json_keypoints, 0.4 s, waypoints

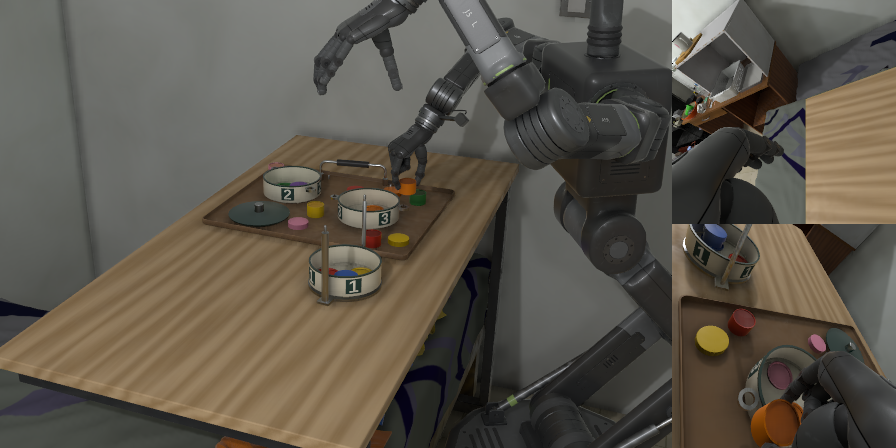R 337 -271 95, 0 0 -100, 93 38 0, 23, tips 15 20 124, 15 71 125, 7 44 64, -10 41 57, -22 41 52. L 524 318 494, 0 0 -100, -100 0 0, 96, tips 15 12 123, 21 -106 124, 4 -106 125, -13 -107 122, -28 -104 102. Base. Camera 672 1602 832, -8 -91 -41, -100 9 1
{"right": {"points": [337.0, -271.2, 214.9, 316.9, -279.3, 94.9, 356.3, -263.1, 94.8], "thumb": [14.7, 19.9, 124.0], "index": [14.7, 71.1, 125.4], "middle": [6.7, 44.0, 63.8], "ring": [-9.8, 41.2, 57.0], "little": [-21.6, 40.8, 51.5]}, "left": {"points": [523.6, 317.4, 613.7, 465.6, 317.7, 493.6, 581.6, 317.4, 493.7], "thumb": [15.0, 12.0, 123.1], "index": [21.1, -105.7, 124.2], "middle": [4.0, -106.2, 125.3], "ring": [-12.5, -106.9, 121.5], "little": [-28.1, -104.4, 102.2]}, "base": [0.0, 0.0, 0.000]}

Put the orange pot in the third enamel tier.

{"right": {"points": [378.9, -292.1, 214.2, 364.7, -291.1, 94.2, 392.9, -294.3, 94.2], "thumb": [15.8, 33.7, 121.4], "index": [16.5, 56.3, 122.3], "middle": [6.7, 44.6, 63.4], "ring": [-10.5, 41.8, 56.6], "little": [-21.3, 40.9, 51.2]}, "left": {"points": [524.3, 318.4, 613.2, 466.2, 318.3, 493.3, 582.2, 318.3, 493.2]}, "base": [-0.1, 0.1, 0.000]}
